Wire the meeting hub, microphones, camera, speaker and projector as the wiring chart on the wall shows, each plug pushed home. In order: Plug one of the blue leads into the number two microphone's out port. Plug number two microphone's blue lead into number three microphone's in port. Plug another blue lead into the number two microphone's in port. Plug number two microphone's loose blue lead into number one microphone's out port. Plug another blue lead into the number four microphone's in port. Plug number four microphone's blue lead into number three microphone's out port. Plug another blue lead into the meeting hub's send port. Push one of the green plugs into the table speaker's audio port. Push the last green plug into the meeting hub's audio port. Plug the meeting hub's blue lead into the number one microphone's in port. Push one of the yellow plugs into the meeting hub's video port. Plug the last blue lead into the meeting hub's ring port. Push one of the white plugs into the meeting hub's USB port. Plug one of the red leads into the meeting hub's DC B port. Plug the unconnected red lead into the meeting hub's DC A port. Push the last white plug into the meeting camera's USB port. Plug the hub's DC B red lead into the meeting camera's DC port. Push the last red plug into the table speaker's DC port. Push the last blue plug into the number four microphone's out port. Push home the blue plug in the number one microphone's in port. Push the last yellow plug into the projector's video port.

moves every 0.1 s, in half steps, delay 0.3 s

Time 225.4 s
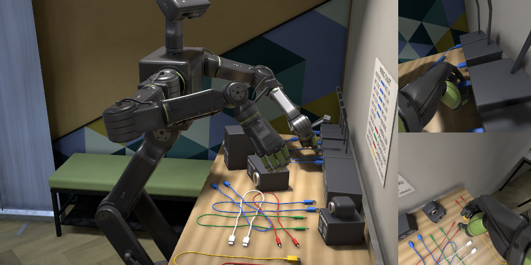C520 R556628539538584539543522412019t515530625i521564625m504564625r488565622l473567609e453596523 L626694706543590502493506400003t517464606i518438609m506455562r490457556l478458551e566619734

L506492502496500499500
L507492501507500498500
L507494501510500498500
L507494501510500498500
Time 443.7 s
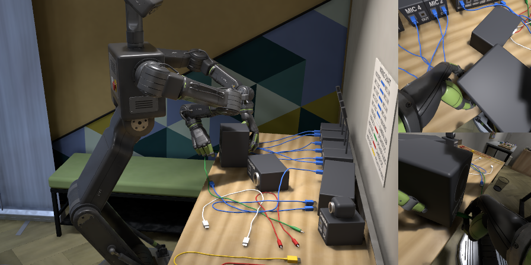C520 R514695697542591502508498400000t515544604i520550607m506545561r490543556l478542551e527626665 L544685705446578469417455533068t515496625i523416626m507411625r490460566l479461560e496608774

Rt501490501i499508501m500500510r500500502l501499503 L498480499t500501501i500499500
R500496497t501496500m500501505r500500502 L498480499
R497490497t500499500m500501503r500500502 L498480499i500499500
R493488496r500500502 L498482499e500486500
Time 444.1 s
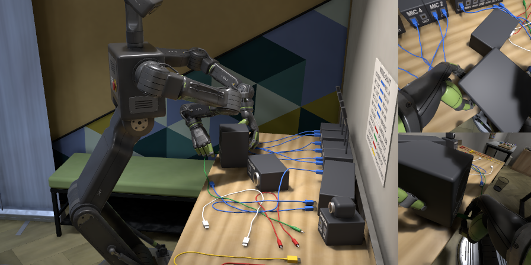C520 R515694697542591502508498400005t517533607i518562608m506543571r490541562l478539558e527626665 L544682705445578469417455533068t515495624i523415626m507411625r490460566l479461560e496606775

R487492497i500499500m500500499r500500502 L498484499i500498500
R483498498 L501488498i500498500
R483500498m500499498
R487498499
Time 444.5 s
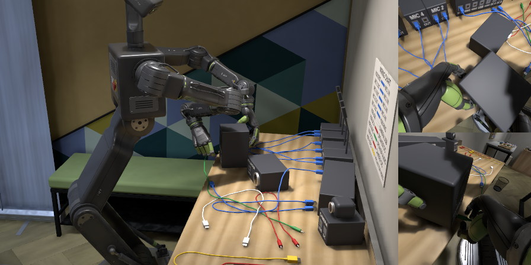C520 R515693697542591502508498400010t517529607i518565608m506544576r490540564l479539559e528625665 L544679705445578469417455533069t514496625i524413626m507411625r490460566l479461560e496604776

R493498499
R497498497
hold
hold
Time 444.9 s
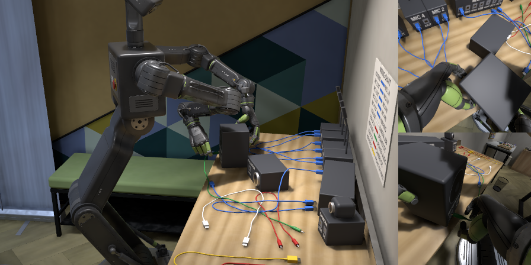C520 R512693697542591502508498400009t517529607i518564608m506543575r490540566l479539559e527625666 L544677705445578469417455533070t515496625i524411626m507411625r490460566l479461560e496603775

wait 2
R500498500t500505499i500495500
R503496500
R503496500t500504500i500495500
Rt500502500i500495500
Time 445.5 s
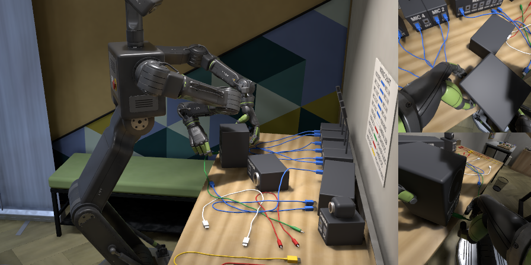C520 R512692697542591502508498400009t517529607i518564608m507543574r490540566l479539559e527625666 L544677705445578469417455533070t515496625i524411626m507411625r490460566l479461560e496603775

Ri500495500
Rt500498500i500495500
Rt500498500i500499499
Rt501504498i501495497m500500499r500500499l500501499
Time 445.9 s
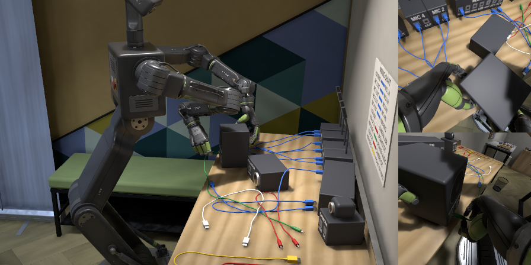C520 R512692697542591502508498400002t517534606i518558608m507543574r490540566l479539559e527625666 L544677705445578469417455533070t515496625i524411626m507411625r490460566l479461560e496603775

Rt502513493i503489492m500500497r500500497l500500498
Rt503521488i504482487l500500497
Rt503522486i505480485m500500497r500500497l501500497
Rt503522486m500500497r500500497
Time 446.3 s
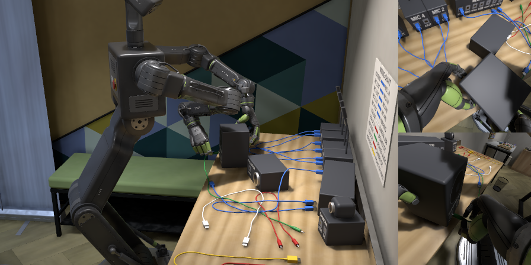C520 R512692697542591502508498400000t517534606i519555607m507543574r490540566l479539559e527625666 L544677705445578469417455533070t515496625i524411626m507411625r490460566l479461560e496603775

Ri505479484m500500497r500500497l501501498
Rt503523485m500500497r500500497l500500498
Rm500500497l500500498
Rm500500497r500501497l500500498
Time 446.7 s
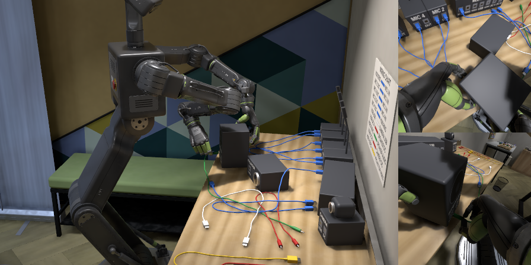C520 R512692697542591502508498400000t517535607i519555608m507543570r490540562l479539556e527625666 L544677705445578469417455533070t515496625i524411626m507411625r490460566l479461560e496603775

R500500500
Rm500500497l500501498
hold
Rm500501498r499501499l500501499
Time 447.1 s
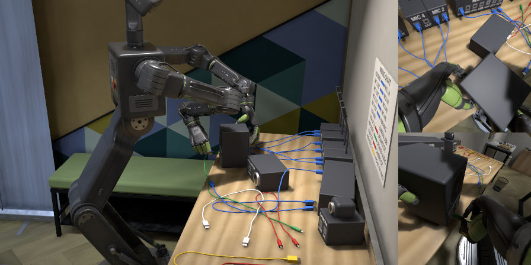C520 R512692697542591502508498400000t517535607i519554608m507543566r490540559l479540553e527625666 L544677705445578469417455533070t515496625i524411626m507411625r490460566l479461560e496603775

hold
hold
R506498500500502500500t505529476i507474475m500501500r500501499l500501500
R513498501t505530474i507473473 L498500499
R517498502501502498500t506532473i508471472 L498502499
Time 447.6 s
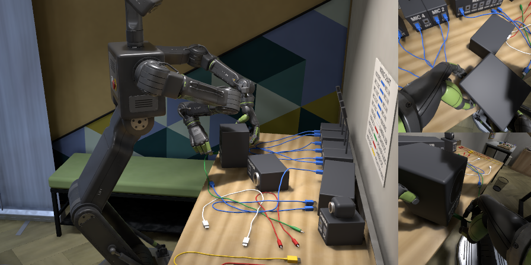C520 R512692697542591502508498400000t517535607i519555608m507544563r490542557l478541551e527625666 L544677705445578469417455533070t515496625i524411626m507411625r490460566l479461560e496603775

R520496501501504498500
R523496501 L500502497
R524496500
R525496498500504497500t506527477 L497504497
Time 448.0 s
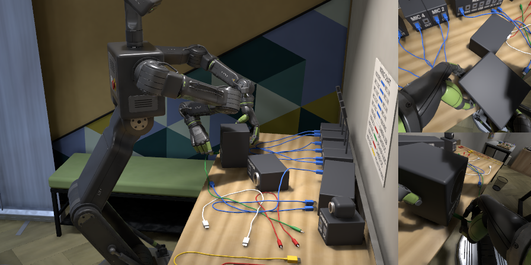C520 R513692698542591502507499400000t517537607i518556609m507545563r490543556l478542551e527625666 L544678705445578469417455533071t515496625i524411626m507411625r490460566l479461560e496603775

R516500500t505523480i507473478 L497504497t501494500i500503500m500504500r500500499l500500499
R511500499500502500500 Lr500500498l500500498
R506500500 Lt501494500i500503500r500500497
Rt505524480i507473477 Lt501494500i500504500m500504500l500500498
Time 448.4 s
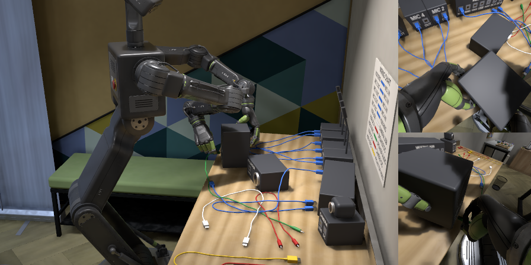C520 R517691698542591500504499400000t518544603i519552606m507545563r490543556l478542551e528623665 L544678705445578469417455533071t515496625i524410626m507411625r490460566l479461560e496603775

R498498499t505524479m500500499 L498498499i500505500r500499498
Lt501494500l500500499
Rt505523478i507474476 Li499506500m500505500r500499499l500500499
Lt501494500r500500499
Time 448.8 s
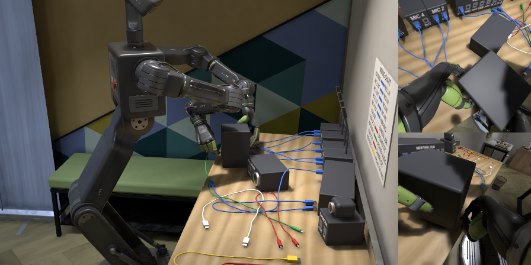C520 R519691698542591500504499400000t517544604i519552606m507545563r490543556l478542551e528623665 L544679705445578469417455533065t514492625i524411625m507414625r490460564l479461557e496603775

Rt505522478i507475476
Rt505521478i507476477
Rt504517483i506481482m500500502r500500501l500500501 Lr500500499l500499499
R498496499t501503495i502496494m500499505r500499502l501499504 Lr500500498l500499498
Rt500487502i499513502m499499509r500498505l501498506 Lt502497500
Rt499482503i498518504m499500506r500498508l501498507 Lt502499500i500504500r500499498l500500498
Ri497516504m500500506 Lt502500500m499503499
